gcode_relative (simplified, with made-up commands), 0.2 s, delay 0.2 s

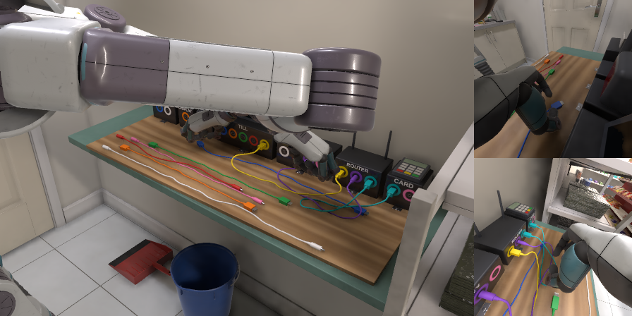R 650 -384 108, 27 -3 -96, -5 -100 2, 12, tips 24 35 133, 26 81 135, 8 54 93. L 698 77 42, 28 36 -89, 78 -63 -1, 18, tips 24 -32 133, 25 -85 136, 8 -54 93. Base. Camera -223 -839 730, 66 55 -51, 64 -77 0

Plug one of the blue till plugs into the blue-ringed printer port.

T1 G91 G1 X0.0 Y0.0 Z0.0 A0.0 B0.0 C0.0 S11.6
T2 G91 G1 X1.9 Y1.6 Z-9.9 A0.5 B0.1 C1.6 S17.9
